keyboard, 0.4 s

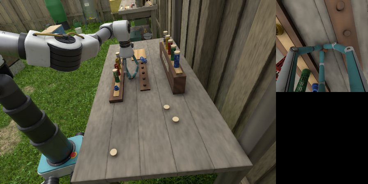R -107 504 770, 0 100 0, 64 0 -77, 9, tips 0 -8 199, 11 5 199, -11 6 199. Base. Camera 1316, -8 63 77, 99 12 0

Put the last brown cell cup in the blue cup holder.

> a1 r13 s4 i2 e1 j1 x9 index -1 0 0 middle 1 0 0
